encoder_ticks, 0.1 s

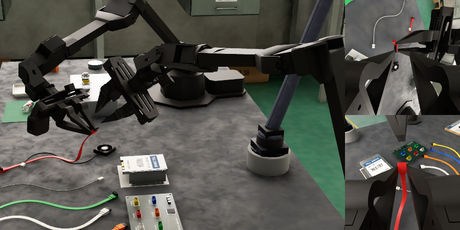R joints 31 45 61 61 89 66, 413 -48 121, -55 70 -47, 75 66 11, 13. L joints 62 22 81 -27 38 -65, 383 -26 166, 54 -43 -72, 39 -63 67, 24. Camera 578 1075 664, -27 -87 -41, -96 29 2
2402,2558,2743,2746,3056,2797,13,2758,2301,2973,1743,2485,1308,24

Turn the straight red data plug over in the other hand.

2402,2558,2743,2746,3056,2797,8,2758,2301,2974,1743,2481,1313,24
